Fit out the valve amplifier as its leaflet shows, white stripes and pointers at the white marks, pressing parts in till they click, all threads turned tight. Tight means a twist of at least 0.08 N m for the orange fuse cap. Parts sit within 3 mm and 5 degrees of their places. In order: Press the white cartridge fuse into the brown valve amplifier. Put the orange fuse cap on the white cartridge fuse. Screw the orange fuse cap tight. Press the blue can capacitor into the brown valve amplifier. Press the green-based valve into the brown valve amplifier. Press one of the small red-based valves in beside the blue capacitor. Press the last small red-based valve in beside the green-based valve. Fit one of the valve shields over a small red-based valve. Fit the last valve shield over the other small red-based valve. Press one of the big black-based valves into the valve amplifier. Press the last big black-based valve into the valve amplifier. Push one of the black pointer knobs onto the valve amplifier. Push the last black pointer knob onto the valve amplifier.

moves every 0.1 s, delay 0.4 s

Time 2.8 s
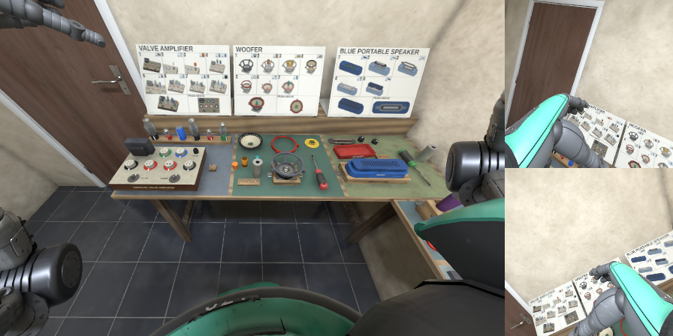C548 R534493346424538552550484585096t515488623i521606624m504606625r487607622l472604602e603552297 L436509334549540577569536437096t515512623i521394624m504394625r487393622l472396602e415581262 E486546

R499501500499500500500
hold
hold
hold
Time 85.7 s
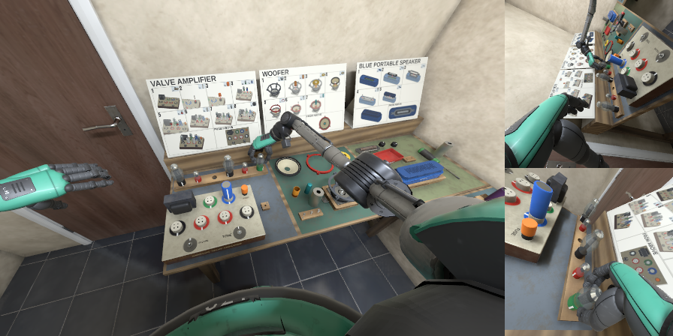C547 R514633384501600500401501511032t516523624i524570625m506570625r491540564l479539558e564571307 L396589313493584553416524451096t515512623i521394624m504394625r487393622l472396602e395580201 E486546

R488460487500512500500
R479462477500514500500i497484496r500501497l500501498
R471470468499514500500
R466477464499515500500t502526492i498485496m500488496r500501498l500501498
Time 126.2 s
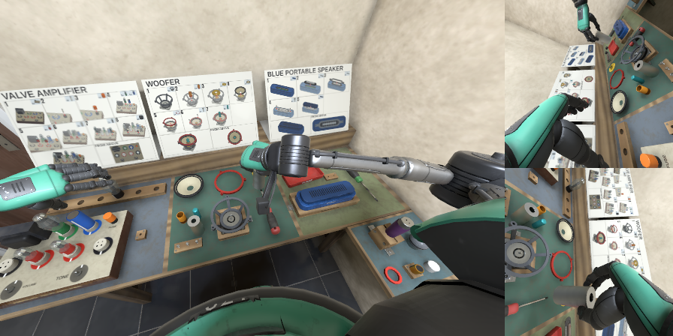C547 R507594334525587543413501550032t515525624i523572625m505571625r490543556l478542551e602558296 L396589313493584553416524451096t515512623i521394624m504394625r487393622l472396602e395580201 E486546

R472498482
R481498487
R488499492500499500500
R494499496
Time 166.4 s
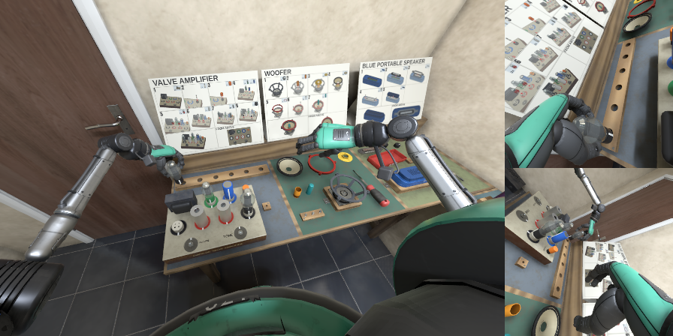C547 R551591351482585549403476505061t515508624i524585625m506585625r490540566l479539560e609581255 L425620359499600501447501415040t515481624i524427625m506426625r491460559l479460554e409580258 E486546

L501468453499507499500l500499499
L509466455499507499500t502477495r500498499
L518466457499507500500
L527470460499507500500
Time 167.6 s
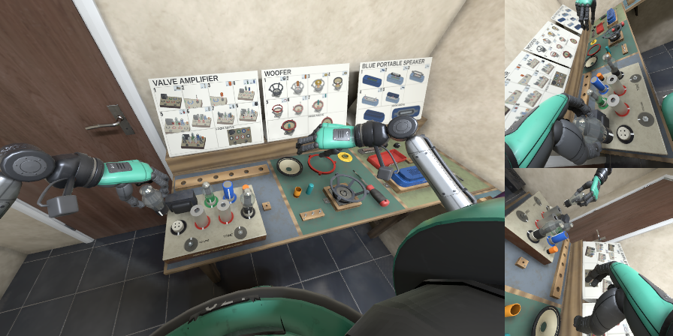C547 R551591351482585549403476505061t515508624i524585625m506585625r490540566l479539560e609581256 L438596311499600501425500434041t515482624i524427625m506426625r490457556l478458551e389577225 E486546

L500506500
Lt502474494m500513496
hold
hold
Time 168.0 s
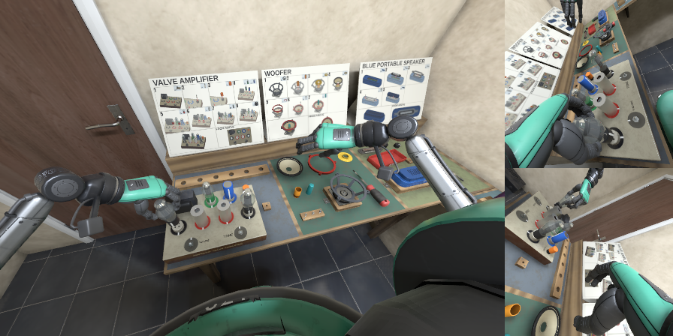C547 R551591351482585549403476505061t515508624i524585625m506585625r490540566l479539560e610581256 L441607309499600501422500438040t515482624i524427625m506426625r490457556l478458551e392580221 E486546

Lt502475494i498512498
hold
L501501500
L502503500500500501500t502476495i498511498m500512497
L502505500t502477495m500511497
L501504500t502478495
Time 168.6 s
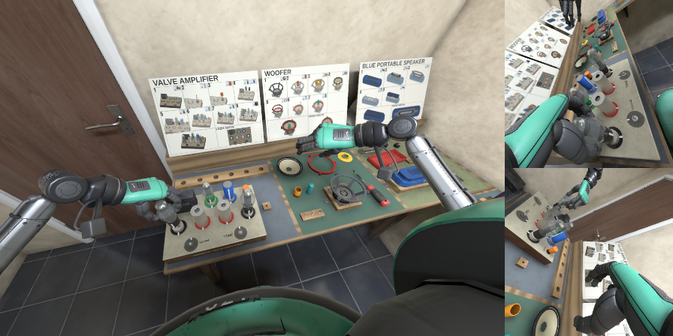C547 R551591351482585549403476505061t515508624i524585625m506585625r490540566l479539560e610581256 L441608309499600501422500438040t515482624i524427625m506426625r490457556l478458551e392580221 E486546

L500505500t502479496i499510498
L500507500
L500507499t501479496
L501506499m500510497
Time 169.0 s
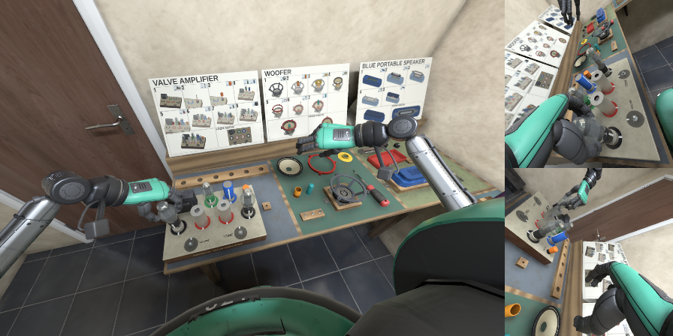C547 R551591351482585549403476505061t515508624i524585625m506585625r490540566l479539560e610581256 L442609309498600501422499438041t515482624i524427626m507426625r490457556l478458551e392580221 E486546

Lt501478495
hold
Lt501475494i499511497m499512496
L500504500t503463488i498518495m499518493
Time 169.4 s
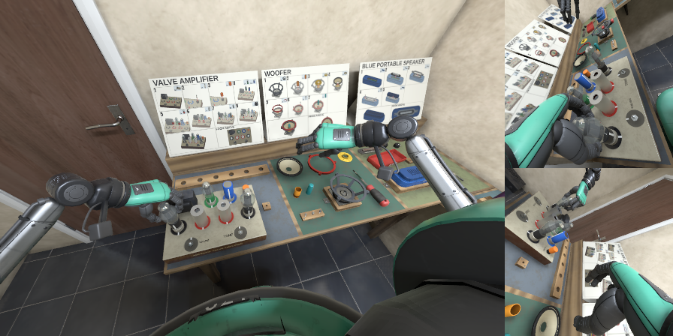C547 R551591351482585549403476505061t515508624i524585625m506585625r490540566l479539560e609581256 L441611310499600501422500438041t515482624i524427625m507426625r490457556l478458551e392581221 E486546

L500508500t503459485i498520494m499520492
L500510500t503457484i498521494m500521492
L500511499499500500500
L500512499e505505497
L500513499
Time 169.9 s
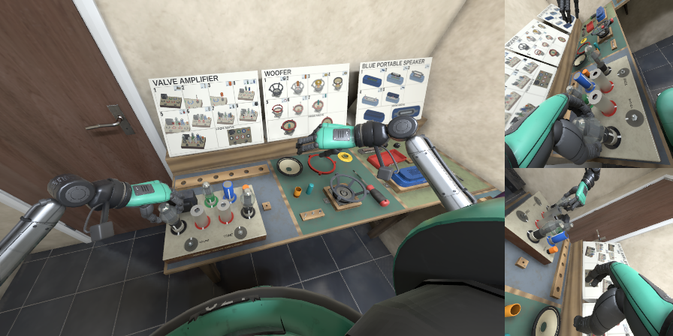C547 R551591351482585549403476505061t515508624i524585625m506585625r490540566l479539560e609581256 L442611310498600501422499438040t515482624i524427625m506427625r490457556l478458551e392581221 E486546

L500510500
hold
hold
L499509500t504459486i497520495m499519494
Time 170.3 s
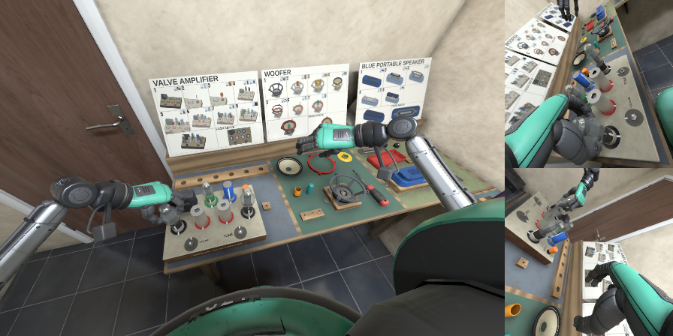C547 R551591351482585549403476505061t515508624i524585625m506585625r490540566l479539560e609581256 L441613310498600501422499437039t515482624i524428625m507427625r490457556l478458551e393582221 E486546

L499505500t501479496i499510499m499510498
L499501500t499500500i501500500m500501500
L500500500t500501500i500499500m500499500
Lt500501500i500499500m500499500
Lt500501500i499498500m500498500
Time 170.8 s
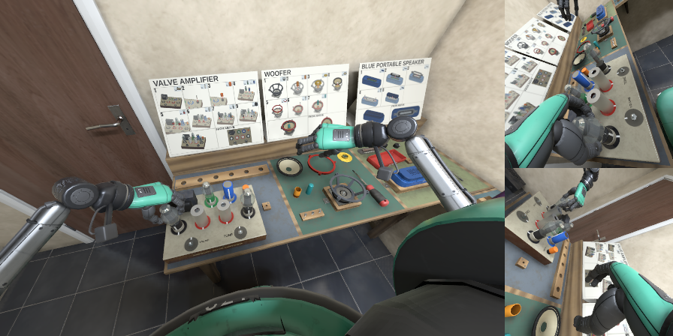C547 R551591351482585549403476505061t515508624i524585625m506585625r490540566l479539560e609581256 L441613310498600501422499437039t516482624i524428625m507427625r490457556l478458551e393582221 E486546

Lt500502500i500497500m500497500
Lt499508500i500491500m500490500r500501502l500501501
Li500491500r500502506l501502505
Lt500504500i499494500r500501504l500501504
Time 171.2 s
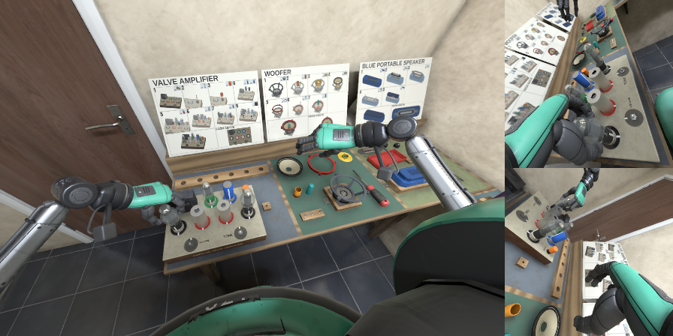C547 R551591351482585549403476505061t515508624i524585625m506585625r490540566l479539560e610581255 L442613309498600500422499438044t516485624i525426625m507425625r490457556l478458551e393582220 E486546

Rt500501500 Lt500499500i499499500m499500500l501502504
R500500501500502500500t500505500i500495500m500495500 L500495500t500499500i499500500m500501500r500500502l501502503
R501500504499505501500 L499488500l501501503
R503501507499508501500t500505500i500495500m500495500 L496481502502500500500r500500502
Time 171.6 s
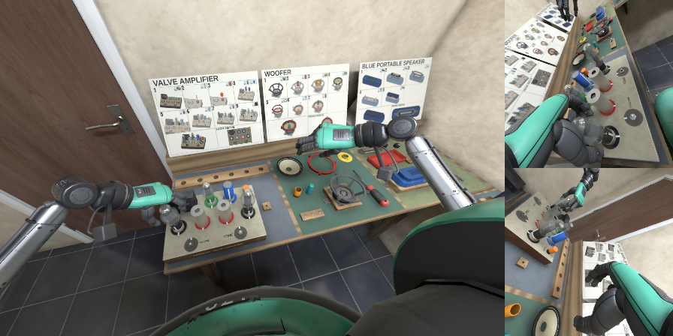C547 R551591351482585549403476505061t515508624i524585625m506585625r490540566l479539560e610581256 L442613309498600500422499438059t515491625i525418625m507417625r490458558l478460553e393582220 E486546

R505503510498511501500t500501500i500499500m500500501 L492477506505501501500r500500502
R506504513497514501500t501511499i499494499m500495499r500500499l500500499 L482477513508501501500r500500502l500500501
R506504516496517501500t500502500i500498500m500498500r499500500l501500500 L469481519512502502500r500500502
R506505517496519501500t500509499i499495500m500494499r500500499l500500499e495505503 L460484520514502502500
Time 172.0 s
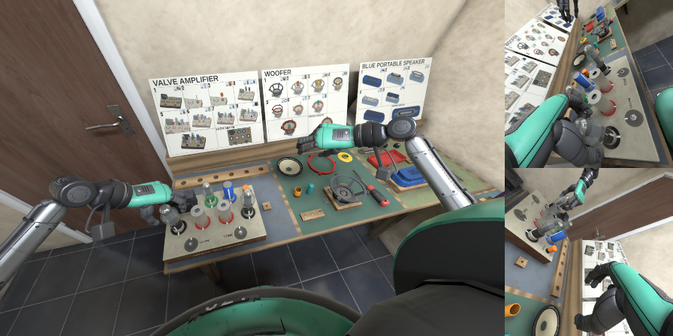C547 R551591352483586549403476508054t515512624i524581625m506581625r490540566l479539560e609581255 L442611309498600500422499438060t515491625i523416625m506416625r490459562l479462558e393582221 E486546

R507505517497519502500t499497500i500501500m500501500r500500501l500500501e494506503 L456483515515503502500r500501501
R507506516497519502500i500501500e494506504 L455482508515503502500r500501501
R507507516497519501500e493506506 L454481502516503502500e498495478
R507508516496519501500 L456483496515502502500e502499476
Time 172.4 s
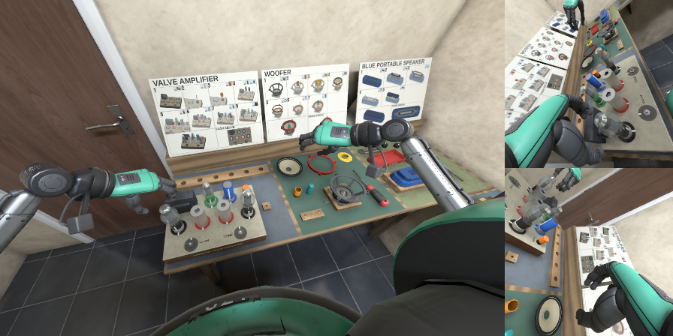C547 R554593357491588547407475528042t516519624i524576625m506577625r490540566l479539559e609581256 L434602315497599512421505439060t515491625i523416625m507416625r490459565l479462559e390578221 E486546

R507508516496520502500 L458486491514502502500e506503476
R507508517496520502500 L464490488512502502500
R506509517497519501500 L470493488509501502500
R507509516497519501500 L478496490506501502500
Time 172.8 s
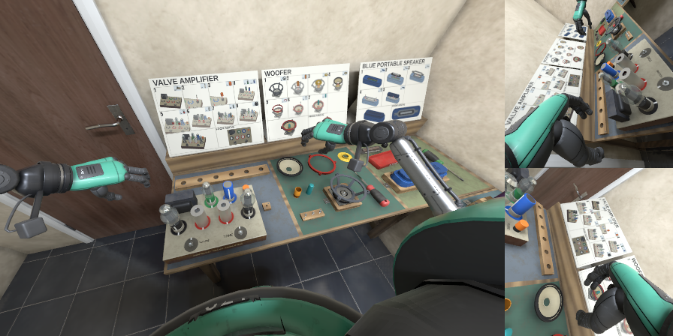C547 R557595364501590544419475553045t515517624i523577625m506577625r490540566l478539560e606584258 L416594320495594533418515445060t515491625i523416625m507416625r490460566l479462559e388575213 E486546

R507509516496519501500 L486498492504501501500
R507509517496519501500 L493500495
R507510517496519501500 L497501498501500500500
R507510516496519501500
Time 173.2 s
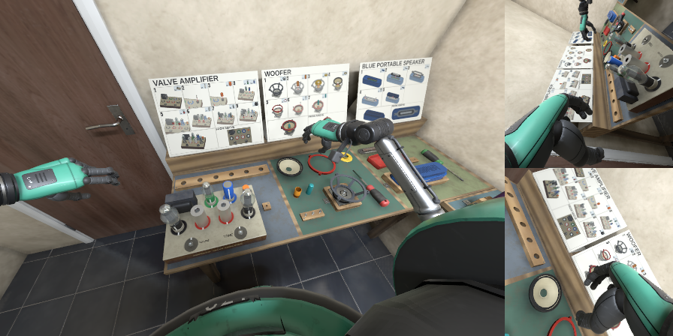C547 R560599370510592537437477574046t515516624i523577625m506578625r490540567l478539560e602587263 L401589316494586550416523451060t515491625i523416625m507416625r490460566l479462559e391577204 E486546

R507509516496519501500 L500500500
R507509516496519501500
R507509517497519501500
R508508517497519501500
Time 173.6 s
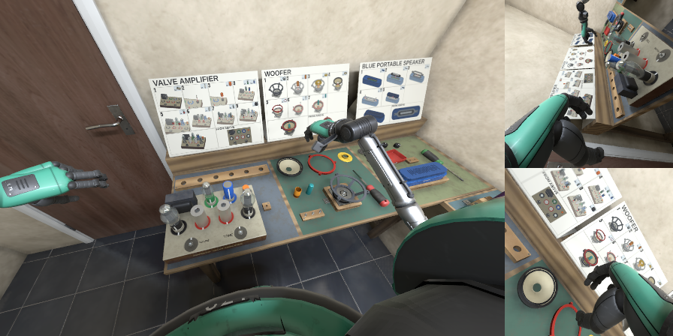C547 R564603377518594528460481590046t515516624i523577625m506578625r490540567l478539560e595590269 L397588314494584554415524453060t515491625i523416625m507416625r490460566l479462559e393578202 E486546

R508508517496519502500
R508507517496519502500
R508507518496519501500
R508507518496519501500
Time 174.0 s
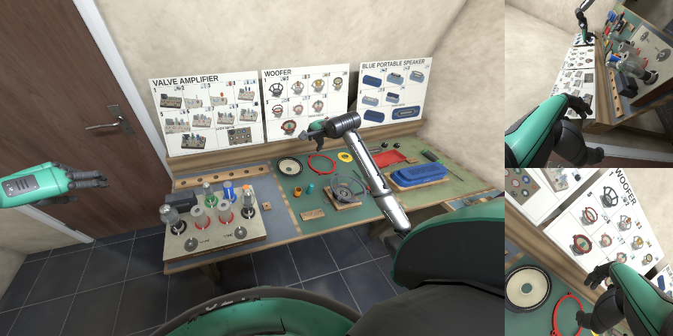C547 R567607383522596517487486598046t515516624i523577625m506578625r490540567l478539560e587592276 L397588314494584554415524453060t515491625i523416625m507416625r490460566l479462559e393579202 E486546

R508507518496519501500
R508507517497518501500
R508507516497517501500
R506507512497515501500
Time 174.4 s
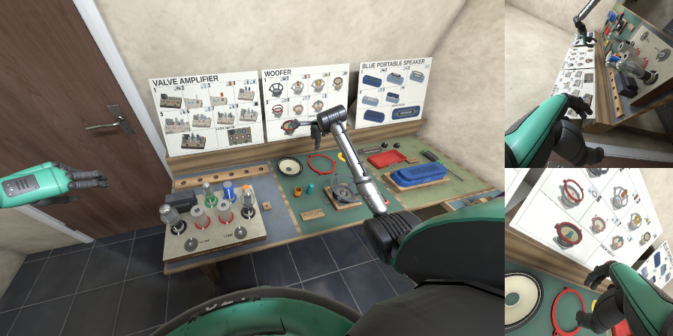C547 R571610390523597505515491599046t515516624i523577625m506578625r490540567l478539560e578590285 L397588314494584554415524453060t515491625i523416625m507416625r490460566l479462559e393579202 E486546

R505507509498512501500
R502507505499509500500
R501507502499505500500
R501505501
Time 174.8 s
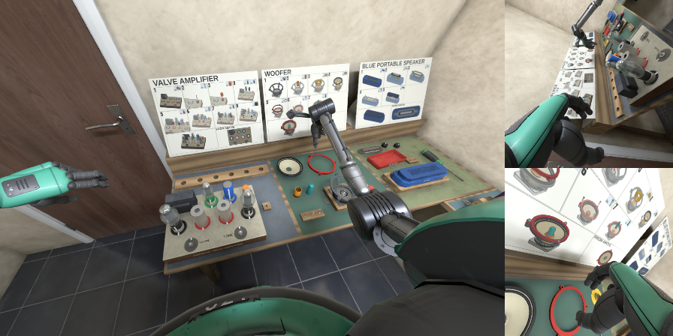C547 R574614397521598494540497592046t515516624i523577625m506578625r490540567l478539560e571584295 L397588314494584554415524453060t515491625i523416625m507416625r490460566l479462559e393579202 E486546

hold
R500500500
hold
hold
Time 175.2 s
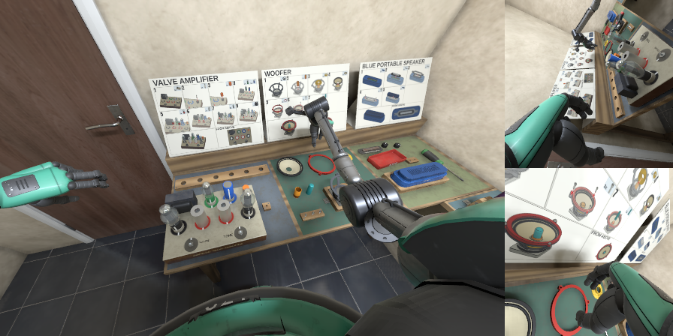C547 R576617399519598489552500585046t515516624i523577625m506578625r490540567l478539560e567581300 L397588314494584554415524453060t515491625i523416625m507416625r490460566l479462559e393579202 E486546

B500498500
B500494500
B500488500
B500481500
B500474499
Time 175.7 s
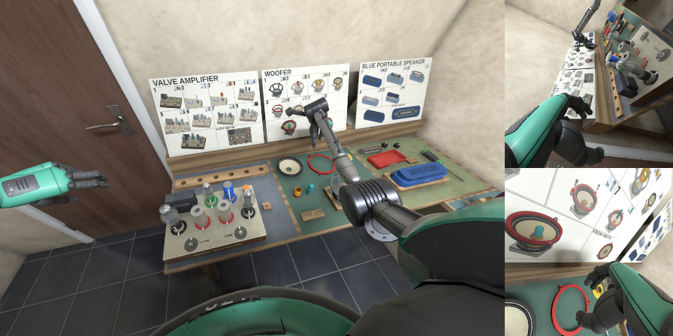C547 R576617399519598489552500585046t515516624i523577625m506578625r490540567l478539560e567581300 L397588314494584554415524453060t515491625i523416625m507416625r490460566l479462559e393579202 E486546

B500468499
B499462499
B499457500
B500452499
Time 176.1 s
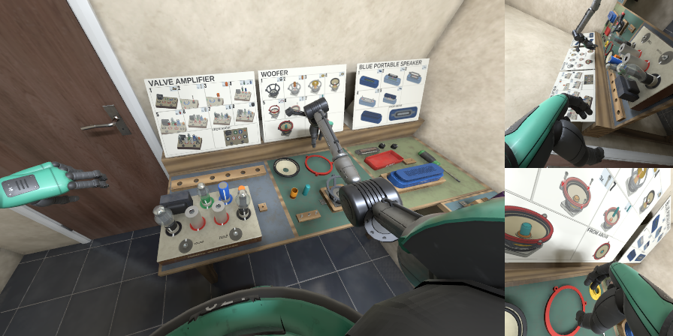C547 R576617399519598489552499585046t515516624i523577625m506578625r490540567l478539560e566581300 L397589314494584554415524453060t515491625i523416625m507416625r490460566l479462559e392579202 E486546

B500448499
B499444499
B499441499
B500438499
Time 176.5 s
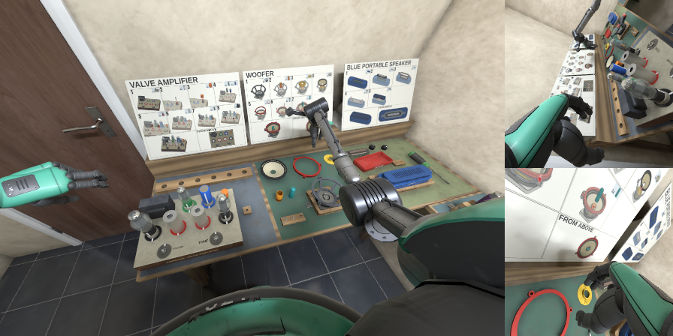C547 R576617399519598489552500585046t515516624i523577625m506578625r490540567l478539560e565581299 L397588314494584554415524453060t515491625i523416625m507416625r490460566l479462559e391579202 E486546

B500436499
R500500500500501500500 B500435499
B499435499
R500500500 B499435499
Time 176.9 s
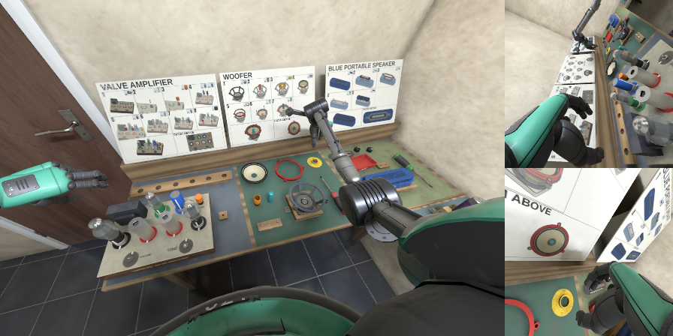C547 R576617399519598489552500585046t515516624i523577625m506578625r490540567l478539560e564581299 L397588314494584554415524453060t515491625i523416625m507416625r490460566l479462559e390579201 E486546

B499436499
B500438499
B500440499
B500442499
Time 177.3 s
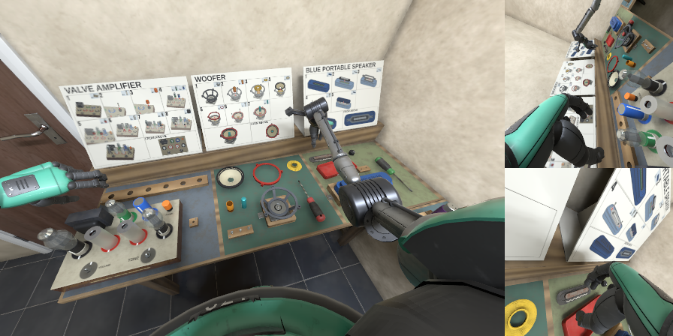C547 R576617399519598489553500585046t515516624i523577625m506578625r490540567l478539560e563581299 L397588314494584554415524453060t515491625i523416625m507416625r490460566l479462559e390579201 E486546

B500446499
B500451499
B499455499
L498500499500500500500 B499460499
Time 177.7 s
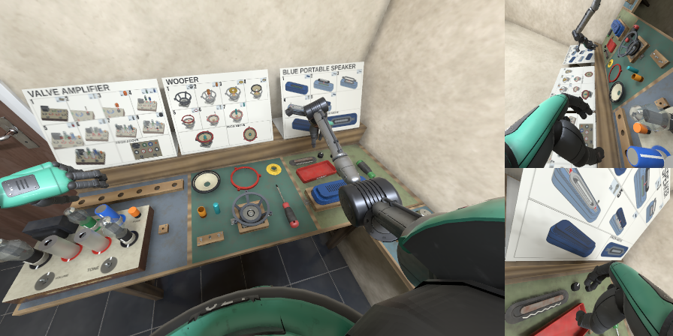C547 R576617399519598489553500585046t515516624i523577625m506578625r490540567l478539560e563581299 L397588314494584554415524453060t515491625i523416625m507416625r490460566l479462559e390579201 E486546

B500466500
B500472500
B500478500
B500485499
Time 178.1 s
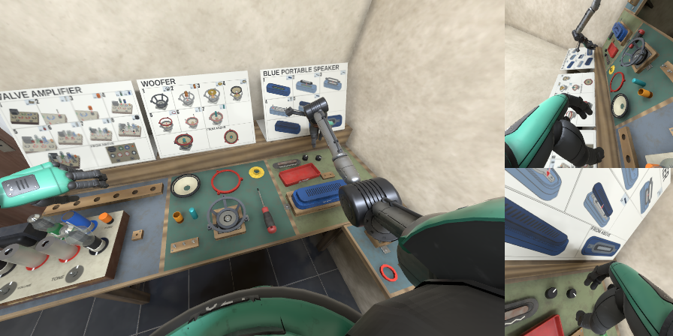C547 R576618399519598489553500585046t515516624i523577625m506578625r490540567l478539560e564581299 L397588314494584554415524453060t515491625i523416625m507416625r490460566l479462559e390579201 E486546

B500492500
hold
hold
hold
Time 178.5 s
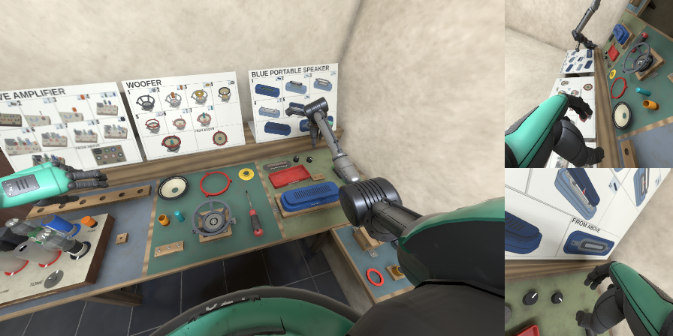C547 R575618399518598489553500585046t515516624i523577625m506578625r490540567l478539560e565581299 L396588314493584554415524453060t515491625i523416625m507416625r490460566l479462559e391578201 E486546

hold
hold
R501506501500499500500
R499513502500498500500
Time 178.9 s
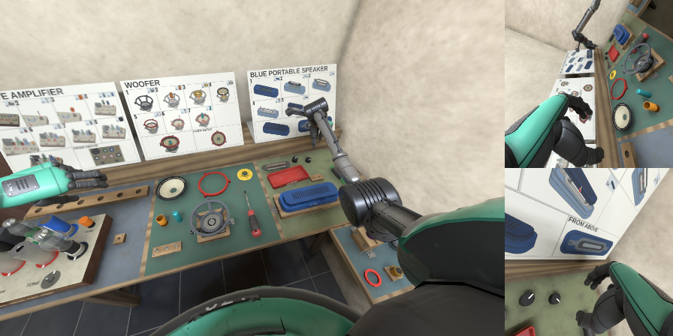C547 R576617399519598489553500585046t515516624i523577625m506578625r490540567l478539560e567581300 L397588314494584554415524453060t515491625i523416625m507416625r490460566l479462559e393578202 E486546

R498521502500497500500
R498527502500496500500
R499533502500496500500
R499535503500495500500
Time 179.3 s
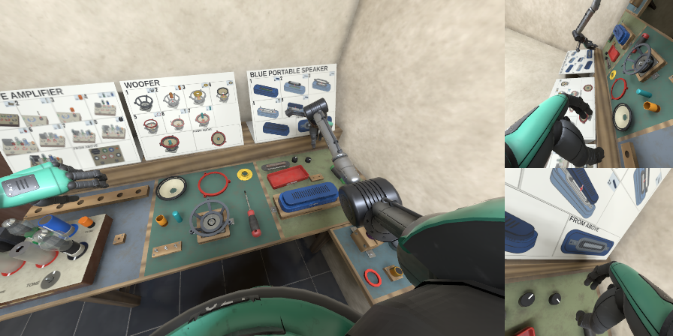C547 R576619399519598489552500585046t515516624i523577625m506578625r490540567l478539560e566581300 L397588314494584554415524453060t515491625i523416625m507416625r490460566l479462559e393578202 E486546

R500531503500496500500
R500525502501497500500
R500517501501498500500
R500511500
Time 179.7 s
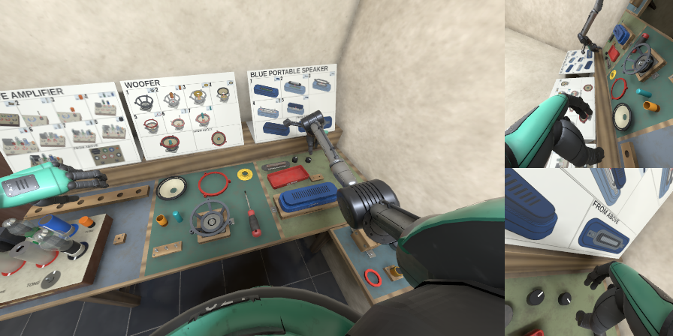C547 R575631400519598489547500588046t515516624i523577625m506578625r490540567l478539560e566582299 L397588314494584554415524453060t515491625i523416625m507416625r490460566l479462559e393578202 E486546

R500505500
hold
hold
hold
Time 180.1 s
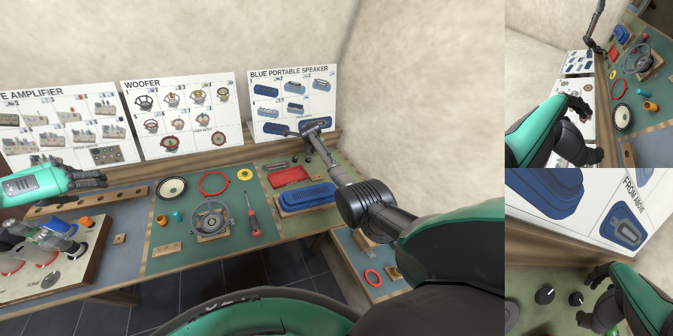C547 R575641401520598490544500590046t515516624i523577625m506578625r490540567l478539560e565582299 L397588314494584554415524453060t515491625i523416625m507416625r490460566l479462559e393578202 E486546

R499507500500499500500t500503500i500498500m500498500
R498513500t500504500i500496500m500496500
R498513500
R499508500t501509499i500496499m500497499r500500499l501500499
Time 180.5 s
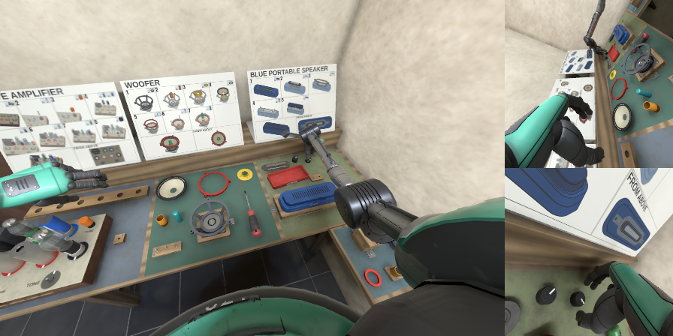C547 R575641401520598491543500590046t515516624i523577625m506578625r490540567l478539560e564582299 L397588314494584554415524453060t515491625i523416625m507416625r490460566l479462559e393578202 E486546

R501504500t500501500i500499500m500499500
Rt501508499i500495500m500496500r500500499
Rt502519495i499489498m500490498r500500497l500500497
Rt500497501i500502501m500501501r500500501l500500501
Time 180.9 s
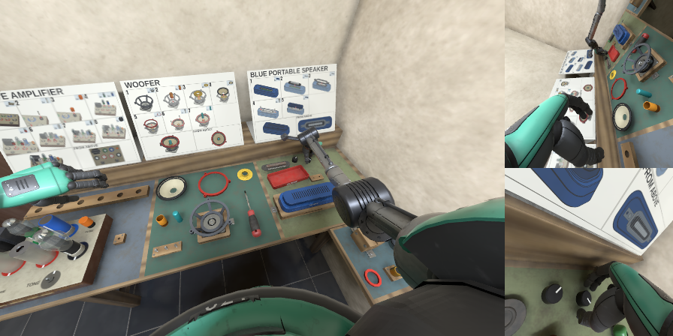C547 R575646401520598491543500590038t515520624i523573625m506574625r490540567l478539560e563581300 L397588314494584554415524453060t515491625i523416625m507416625r490460566l479462559e393578202 E486546

Rt499490502i500506501r500500501l500500501
Rt499497501i500501500m500500501
Rt501515497i500491498m500492498r500500498l500500498
Rt500502500i500498500m500498500r500500501l500500501
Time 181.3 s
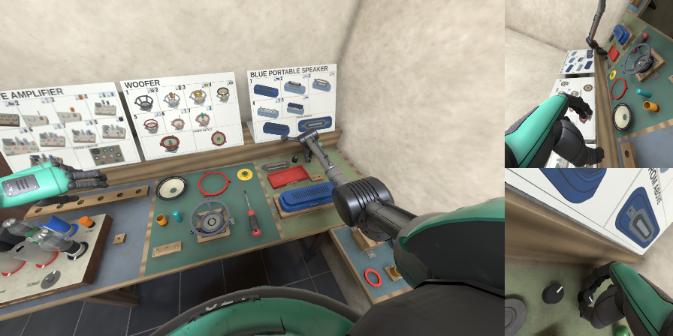C547 R575647401520598491543500590021t516531622i523567624m506569624r490540564l479539558e563581300 L397588314494584554415524453060t515491625i523416625m507416625r490460566l479462559e393578202 E486546

Rt500498501i500497501m500499501r500500501l500500501
Rt500506499i500498500m500496499r500501500l501500500
Rt502520494i499491497m500490496r500500497l501500497
Rt503529489i498487495m499486494
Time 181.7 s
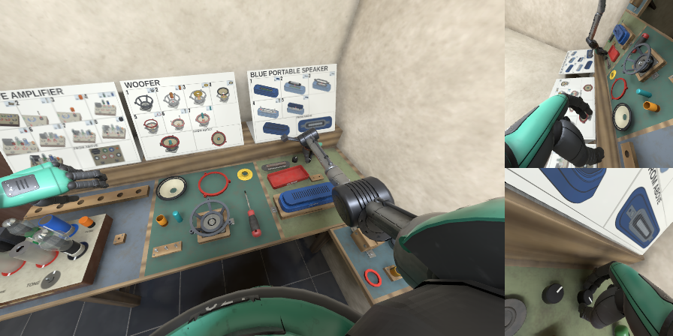C547 R575647401520598491543500590022t516530623i523567625m506568625r490540565l479539558e563581300 L397588314494584554415524453060t515491625i523416625m507416625r490460566l479462559e393578202 E486546

Rt502526490r500500497l500500497
R500498500i498487496r500500497
R500493500500499500500r500500497l501500498
R500487500500497500500i499487496r500500497l501501498
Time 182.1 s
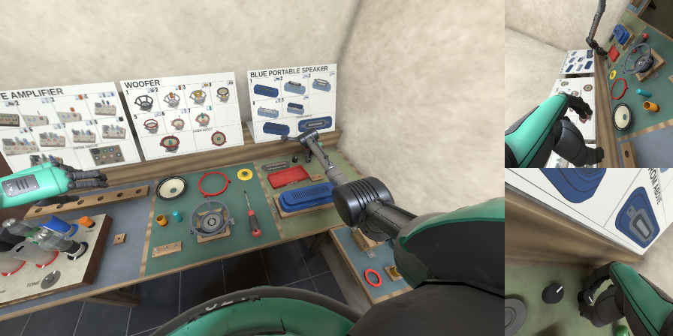C547 R575647401520598491543500590020t516531623i523566625m506567624r490540564l479539558e563581300 L397588314494584554415524453060t515491625i523416625m507416625r490460566l479462559e393578202 E486546

R499481499500492500500r500500497l500501498
R498477496500488500500
R495472493500485501500r500501498l500500498
R491470488499482501500
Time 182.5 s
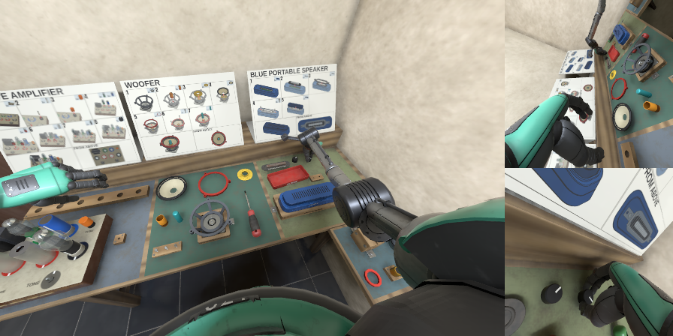C547 R575645401520598491542500591019t515532623i523566625m505566624r490540561l479539555e563581300 L397588314494584554415524453060t515491625i523416625m507416625r490460566l479462559e393578202 E486546

R486472483499481500500
R482477478499480500500r499501499l500501499
R480483475499481501500
R479487474499481501500
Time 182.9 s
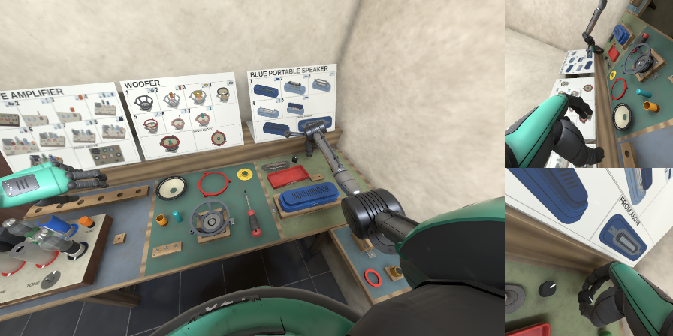C547 R573635399521598495525500597019t515532623i524565625m505566624r491541558l479540552e568585295 L397588314494584554415524453060t515491625i523416625m507416625r490460566l479462559e393578202 E486546

R479490473499481501500r500501499l500501499
R478492472499480501500
R477494472499480501500
R477495472499481501500
